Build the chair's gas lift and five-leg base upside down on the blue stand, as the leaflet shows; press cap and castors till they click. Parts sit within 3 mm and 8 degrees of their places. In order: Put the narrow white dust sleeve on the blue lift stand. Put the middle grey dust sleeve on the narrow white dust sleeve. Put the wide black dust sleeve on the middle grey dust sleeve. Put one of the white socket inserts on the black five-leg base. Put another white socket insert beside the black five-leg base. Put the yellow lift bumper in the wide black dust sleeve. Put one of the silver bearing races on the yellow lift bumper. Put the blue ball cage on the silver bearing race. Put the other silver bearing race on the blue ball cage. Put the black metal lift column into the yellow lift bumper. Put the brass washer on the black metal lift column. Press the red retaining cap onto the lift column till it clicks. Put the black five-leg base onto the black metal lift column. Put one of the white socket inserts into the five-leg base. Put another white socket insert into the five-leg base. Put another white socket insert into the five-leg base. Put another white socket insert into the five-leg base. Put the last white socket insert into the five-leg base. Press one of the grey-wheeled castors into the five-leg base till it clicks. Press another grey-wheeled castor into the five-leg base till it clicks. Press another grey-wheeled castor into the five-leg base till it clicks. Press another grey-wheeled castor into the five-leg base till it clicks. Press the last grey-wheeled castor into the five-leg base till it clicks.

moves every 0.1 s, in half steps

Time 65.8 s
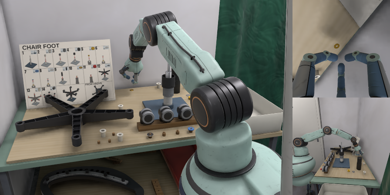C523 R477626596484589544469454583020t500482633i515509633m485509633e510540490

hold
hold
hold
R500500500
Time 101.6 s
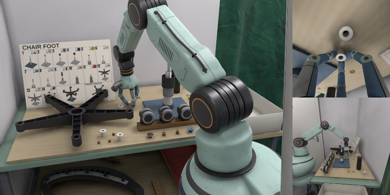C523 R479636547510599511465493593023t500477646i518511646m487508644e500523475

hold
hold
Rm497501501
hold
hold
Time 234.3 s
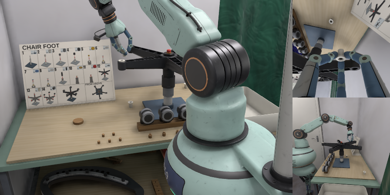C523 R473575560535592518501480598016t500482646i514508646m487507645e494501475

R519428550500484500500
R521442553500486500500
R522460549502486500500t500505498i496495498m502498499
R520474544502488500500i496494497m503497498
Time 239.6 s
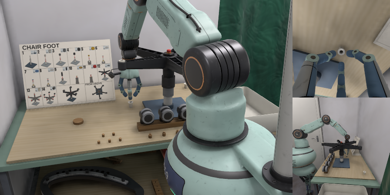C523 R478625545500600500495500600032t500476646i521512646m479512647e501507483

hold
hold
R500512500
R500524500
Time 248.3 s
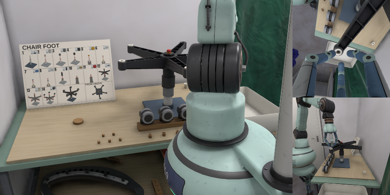C523 R575565537497600505497495600035t500475647i522513647m478513647e550470458

R478518567507514505500
R479536573509516508500
R483556574511516508500
R486570569513516508500
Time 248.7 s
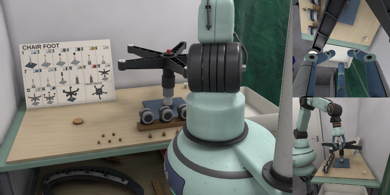C523 R570573553493599511509490599037t500474646i523513646m477513647e551478469

R489580561513516508500
R491584559515516509500
R490584557515516509500
R488586555513516508500
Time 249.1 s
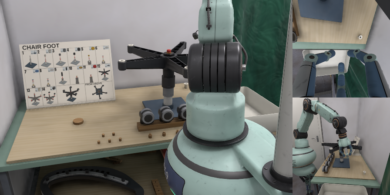C523 R568591566488597520522482596037t500474646i523513646m477513647e553489479

R488586555513516508500
R490588555514518511500
R490586553512516510500
R486586552512516510500
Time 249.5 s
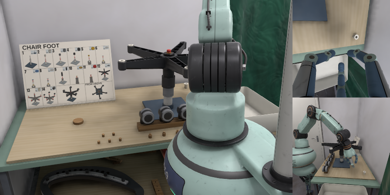C523 R565610578485594530535477591037t500474646i523513646m477513647e555504489

R481580551511516508500
R474564552509514508500
R468542555508514510500
R466520555506516511500
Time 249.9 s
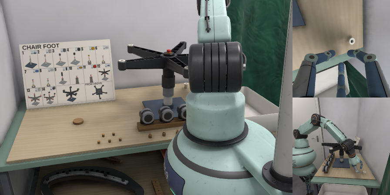C523 R559624590482591537547475585037t500474646i523513646m477513647e554519496

R464504552504516511500
R469500545503512509500
R478508533501506506500
R489514518
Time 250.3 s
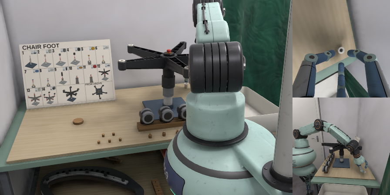C523 R552625600479589540556477580037t500474646i523513646m477513647e551528499

hold
hold
hold
R497510506
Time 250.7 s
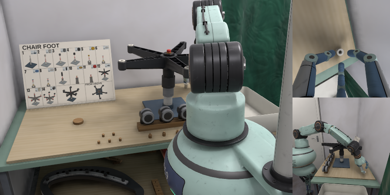C523 R552626601479589540556477580037t500474646i523513646m477513647e551530499

R494522509
R494528513
R494528513
R494524511
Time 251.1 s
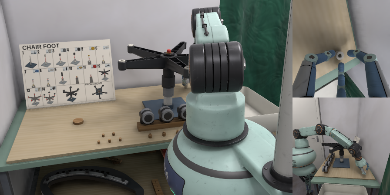C523 R550631603479589540556478580037t500474646i523513646m477513647e551538501

R496520509
R497516508
R497512506
hold
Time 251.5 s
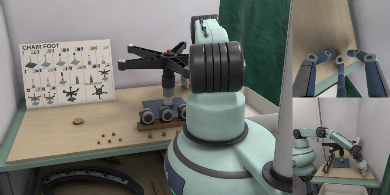C523 R549635605479589540556477580037t500474646i523513646m477513647e551544501

R500502502
Rt500505500i495497500m506497500
Rt500502500i499499500m502499499
Rt500504499i494497498m507496498
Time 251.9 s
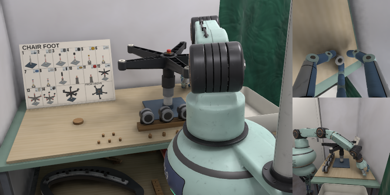C523 R549635605479589540556477580031t500477646i521512646m480512647e551544501

Rt500504500i496498500m505497500
Rm503498500
Rt500503501m503498501
Rt500504500i497498500m503498500
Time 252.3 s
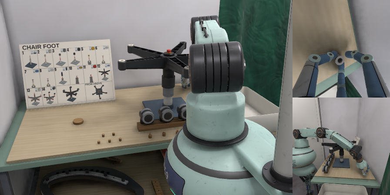C523 R549635605479589540556477580023t500480646i517510646m484509646e551544501

Rt500501500i499499500m501499500
Rt500504498i494496498m505497497
Rt500506497i492495496m508495495
hold
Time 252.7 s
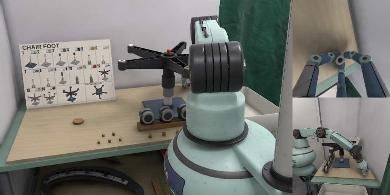C523 R549635605479589540556477580016t500482646i512507645m487509646e551544501

Rt500506498m506495497
Rt500505498i499499499m504495498
Rt500504499i500500501m503496499
hold
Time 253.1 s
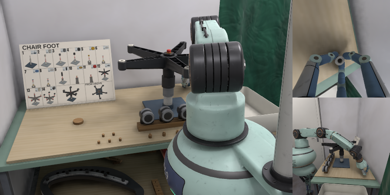C523 R549635605479589540556477580015t500483646i512507644m487509646e551544501

R500496500m503495498
R504482499i499499499
R511466494502500502500
R528464481503498505500
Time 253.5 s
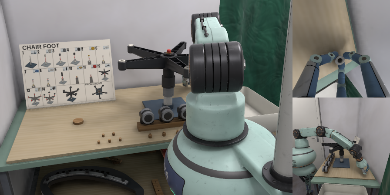C523 R551632604478589541556477580015t500483646i512507645m486508646e551540501

R546466468505496505500
R558462460505496505500
R556454457503496505500
R541440463503498505500
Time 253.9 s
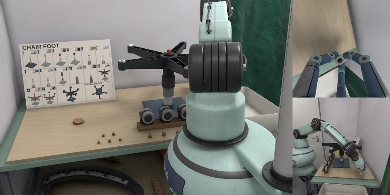C523 R562623597474586543555476580015t500483646i512507645m486508646e558525497

R522426469502498502500t500505498i498498499m504494498
R504414478m505494497
R489406484496500499500t500506497i497498498
R480402486
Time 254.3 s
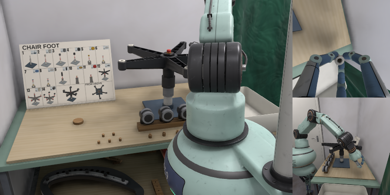C523 R564604591473586544554476580015t500483646i511507644m486508646e558509491

R475404489496502497500m506494497
R473404493494502497500t500504499i501500501m503495498
R471406493494502497500
R469406494496502497500t500504498
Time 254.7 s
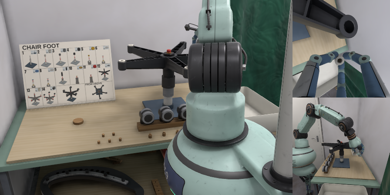C523 R558583589476588542555477580016t500483646i512507645m486508646e553496484

R462410495496500497500
R455426500496500497500
R452438506498502498500i498499499m504495498
R452456510498502498500
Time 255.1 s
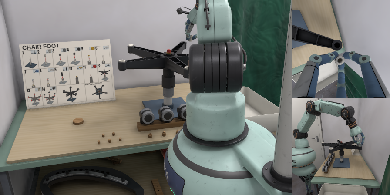C523 R549566589478589540556478580016t500483646i512507645m486508646e547490480

R455474510498502498500
R468496508m504494497
R481512507
R491514503
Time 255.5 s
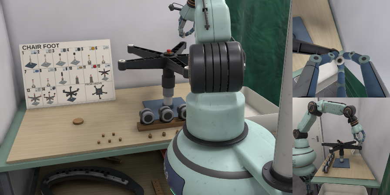C523 R541564591479589540556478580015t500483646i511507645m486508646e543490481

hold
hold
hold
R504500503486500498500t500505498i499498499m505495497
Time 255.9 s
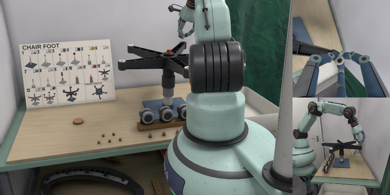C523 R541564591479590539556479580015t500482646i511507645m486508646e543490481

R506500503475500493500
R504502503483500495500t500506498i498498499
R502502502494500499500
R500498498
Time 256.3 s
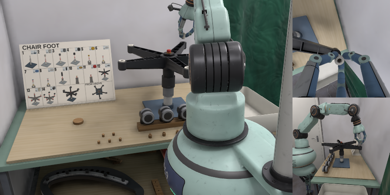C523 R542565591482594529555486582015t500483646i511506645m486508646e544498487

hold
hold
R498506502
R494508499498500498500
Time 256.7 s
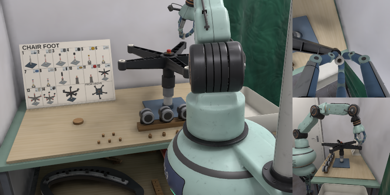C523 R542565591482594529555486582015t500483646i511506645m486508646e544498487

R496510499
R498510500
R500512500
R500512500
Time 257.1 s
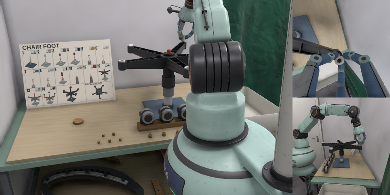C523 R541568591483594528555486582015t500483646i511506645m486508646e543498487

R500512500
R500510500
R500510500
R500510500
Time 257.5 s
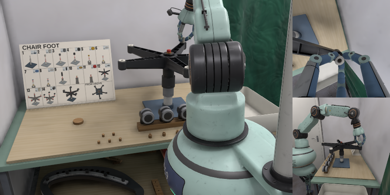C523 R541570591483594528555486582015t500483646i511506645m487508646e543499487

hold
R498504500i499499499m504493497
hold
Rt500506497i498499498m505492496
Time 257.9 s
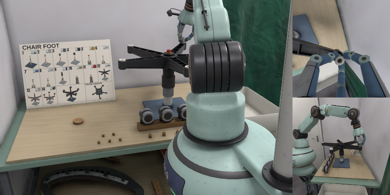C523 R541570591483594528555486582014t500483646i511506644m487509646e543499487

Rt500505498i498499499m504494498
Rt500502499i499500500m502497499
Rt500499500i501500500m499500500
Rt500497500i503501500m498501499
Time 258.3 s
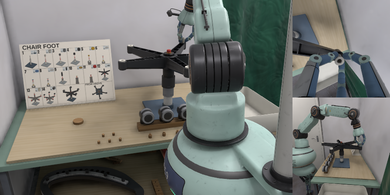C523 R541571591483594528555486582016t500482646i511507644m486509646e543499487

Rt500495500i505502500m496502499
Rt500491500i509505501m492504500
Rt500493500i508505502m491504501
Ri507504502m494502501
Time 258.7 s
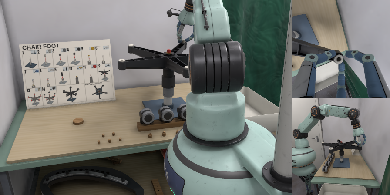C523 R541571591483594528555486582033t500474646i519511645m479513646e543499487

R502498500m496501501
R503486492
R505470483t500496500i505503500m495503500
R496468465500504498500t500488500i511507500m490506500
